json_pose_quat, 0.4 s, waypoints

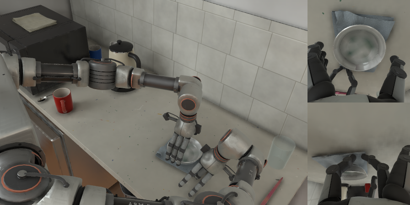R 616 -184 21, -13 39 -91, -95 -32 0, 12, tips 0 -16 145, 23 102 130, 0 14 147, -23 103 129. L 624 -76 54, 0 0 -100, 92 40 0, 126, tips 0 89 136, 23 -87 139, 0 -87 138, -23 -87 139. Base. Camera 108 -647 857, 43 66 -61, 84 -54 1
{"right": {"position": [0.616, -0.184, 0.021], "rotation": [0.122, -0.795, 0.570, 0.169], "gripper": 0.012, "thumb": [0.000, -0.016, 0.145], "index": [0.023, 0.102, 0.130], "middle": [0.000, 0.014, 0.147], "ring": [-0.023, 0.103, 0.129]}, "left": {"position": [0.624, -0.076, 0.054], "rotation": [0.001, 0.548, 0.836, 0.001], "gripper": 0.126, "thumb": [0.000, 0.089, 0.136], "index": [0.023, -0.087, 0.139], "middle": [0.000, -0.087, 0.138], "ring": [-0.023, -0.087, 0.139]}, "base": [0.000, 0.000, 0.000]}

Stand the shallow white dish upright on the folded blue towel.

{"right": {"position": [0.616, -0.184, 0.020], "rotation": [0.119, -0.795, 0.570, 0.169], "thumb": [0.000, -0.015, 0.144], "index": [0.023, 0.104, 0.128], "middle": [0.000, 0.013, 0.147], "ring": [-0.023, 0.104, 0.129]}, "left": {"position": [0.608, -0.052, 0.096], "rotation": [0.000, 0.548, 0.836, 0.001], "index": [0.023, -0.087, 0.138], "middle": [0.000, -0.088, 0.138], "ring": [-0.023, -0.088, 0.139]}}
